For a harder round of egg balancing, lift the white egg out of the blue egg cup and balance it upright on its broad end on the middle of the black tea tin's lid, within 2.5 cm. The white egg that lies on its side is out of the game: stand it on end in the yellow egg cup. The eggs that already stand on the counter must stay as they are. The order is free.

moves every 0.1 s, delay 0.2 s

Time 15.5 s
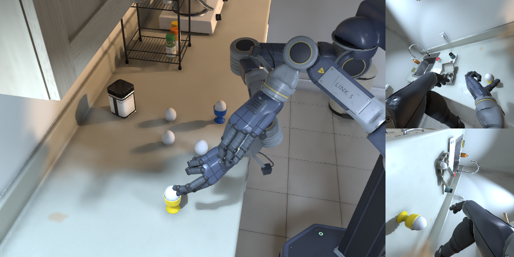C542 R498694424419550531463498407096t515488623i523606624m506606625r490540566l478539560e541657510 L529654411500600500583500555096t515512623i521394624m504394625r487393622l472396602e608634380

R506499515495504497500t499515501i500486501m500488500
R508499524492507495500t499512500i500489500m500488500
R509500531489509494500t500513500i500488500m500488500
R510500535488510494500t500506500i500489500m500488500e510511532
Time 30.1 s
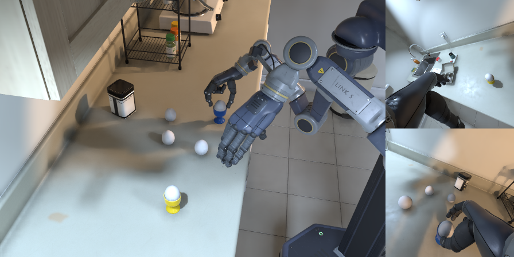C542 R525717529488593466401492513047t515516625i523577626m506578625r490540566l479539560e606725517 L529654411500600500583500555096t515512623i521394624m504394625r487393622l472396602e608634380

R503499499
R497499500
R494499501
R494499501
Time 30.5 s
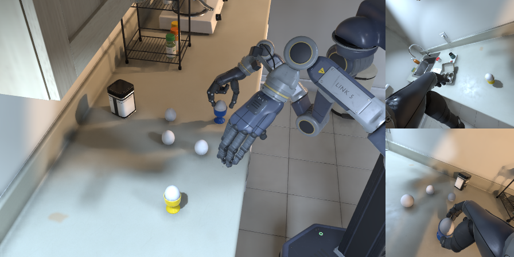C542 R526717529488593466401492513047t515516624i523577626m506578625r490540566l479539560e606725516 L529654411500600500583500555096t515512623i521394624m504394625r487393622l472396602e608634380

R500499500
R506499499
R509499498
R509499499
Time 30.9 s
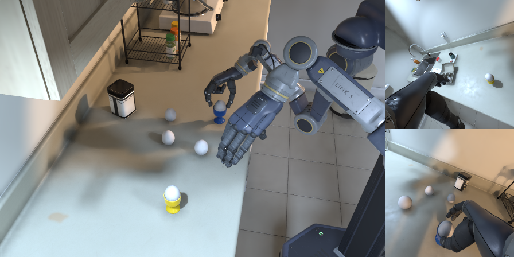C542 R525717529488593466401492513047t515516625i523577626m506578625r490540566l479539560e606725517 L529654411500600500583500555096t515512623i521394624m504394625r487393622l472396602e608634380

R503499500
R497500500
R494500500e499498507
R494499501
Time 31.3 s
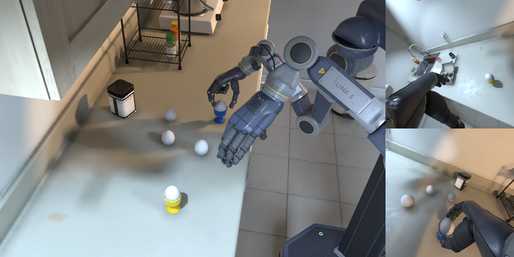C542 R527717529488593466401492513047t515516625i523577626m506578625r490540566l479539560e606725516 L530654411500600500583500555096t515512623i521394624m504394625r487393622l472396602e608634380

R500499501
R506499499
R509499498
R508499498
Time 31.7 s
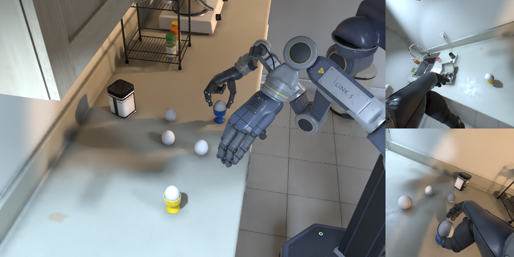C542 R525717529488593466401492513047t515516625i523577626m506578625r490540566l479539560e606725518 L529654411500600500583500555096t515512623i521394624m504394625r487393622l472396602e608634380

R503499500
R497499501
R494499501
R495499500
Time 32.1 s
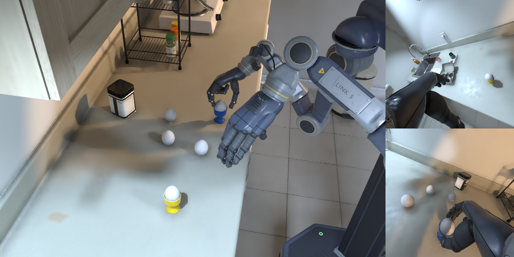C542 R527717529488593466401492513047t515516625i523577626m506578625r490540566l479539560e607725517 L530654411500600500583500555096t515512623i521394624m504394625r487393622l472396602e608634380

R500499500
R506499499
R509499499
R508499499
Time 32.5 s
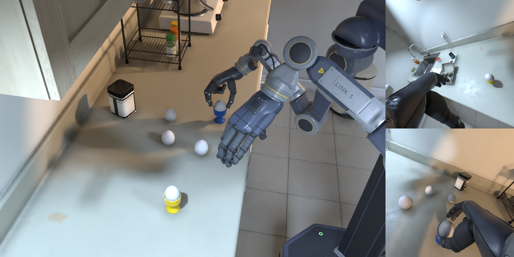C542 R525717529488593466401492513047t515516625i523577626m506578625r490540566l479539560e606725518 L529654411500600500583500555096t515512623i521394624m504394625r487393622l472396602e608634380

R503499499
R497499500
hold
hold
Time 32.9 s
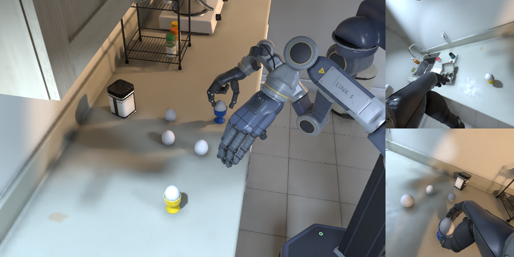C542 R527717529488593466401492513047t515516625i523577626m506578625r490540566l479539560e607725517 L530654411500600500583500555096t515512623i521394624m504394625r487393622l472396602e608634380

hold
hold
Rt500505500i500495500m500495500
R501500500
Rt500505500i500494500m500495500
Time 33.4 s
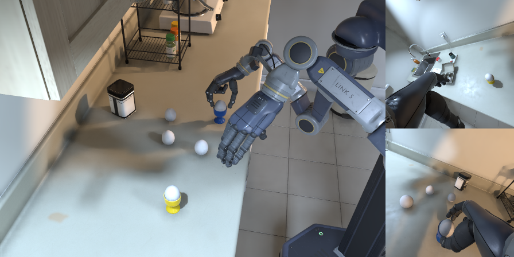C542 R526717529488593466401492513047t515516625i523577626m506578625r490540566l479539560e606725517 L529654411500600500583500555096t515512623i521394624m504394625r487393622l472396602e608634380

Rt500505500i500494500m500495500
Ri500494500m500495500
Rt500503499i500498499m500499499
Rt500507498i500497499m500498499r500500498l500501498
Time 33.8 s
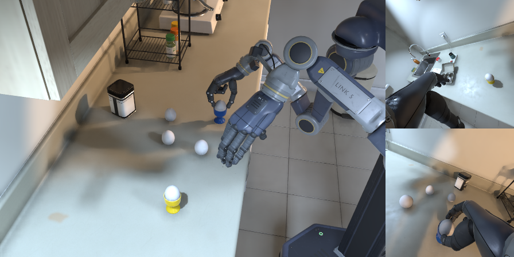C542 R526717529488593466401492513036t515520625i524571626m506572626r490540566l479539560e606725517 L529654411500600500583500555096t515512623i521394624m504394625r487393622l472396602e608634380

Rt501510498r500500497l500500497
Ri499496499m500496499
Ri499495499r500500497l501500497
Rr500500497
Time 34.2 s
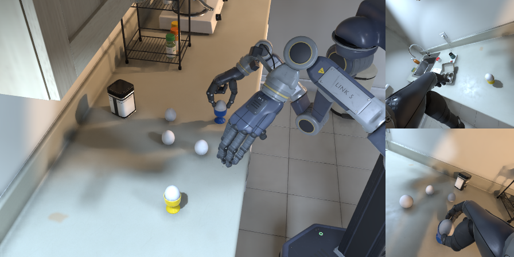C542 R526717529488593466401492513035t515522624i524571625m506572625r490540563l479539557e606725517 L529654411500600500583500555096t515512623i521394624m504394625r487393622l472396602e608634380

Rl501501498
Rr500500497l500500498
hold
Rr500501497l500500498
R501499500499500498500
R499499500499500493500
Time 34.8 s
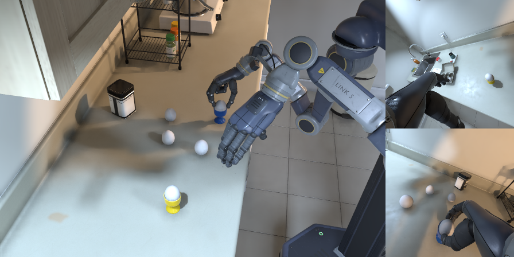C542 R526717529488593466401492513035t515521624i524571625m506572625r490540559l479540553e606725517 L529654411500600500583500555096t515512623i521394624m504394625r487393622l472396602e608634380

R498498500499500490500r500501498l500501499
R499499500498500489500
R499499500499500492500
R500500500500500496500r499501499l500501499
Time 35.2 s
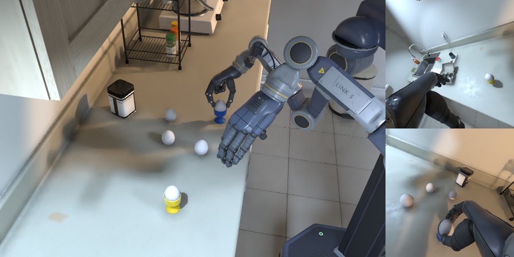C542 R525717529502593464401507513035t515521624i523571625m506572625r490541557l478541552e601722523 L529654411500600500583500555096t515512623i521394624m504394625r487393622l472396602e608634380

R502500499500500502500
R505500499501500510500
R506500499502500515500
R506499499502500516500
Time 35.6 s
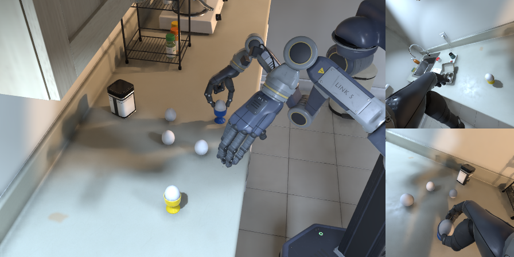C542 R525717529497593464401502513035t515521624i523571625m506572625r490542556l478542551e602723522 L529654411500600500583500555096t515512623i521394624m504394625r487393622l472396602e608634380

R505498499502500515500
R505499499502500514500
R504499500502500511500
hold
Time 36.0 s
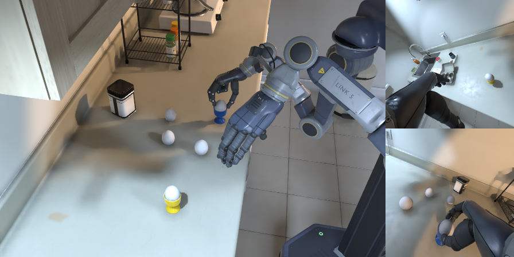C542 R526717529474591467403477512035t515521624i523571625m506572625r490542556l478542551e611726510 L529654411500600500583500555096t515512623i521394624m504394625r487393622l472396602e608634380

R501499500499500498500
R498498500498500490500
R498498500498500487500e480495522
R499497500499500490500
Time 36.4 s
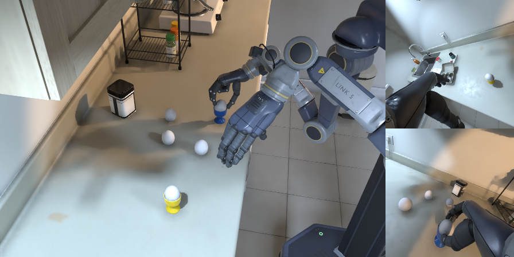C542 R526717529478592466403481512035t515521624i523571625m506572625r490542556l478542551e610726512 L530654411500600500583500555096t515512623i521394624m504394625r487393622l472396602e608634380

R500495500499500494500
R501493500
R502494499
hold
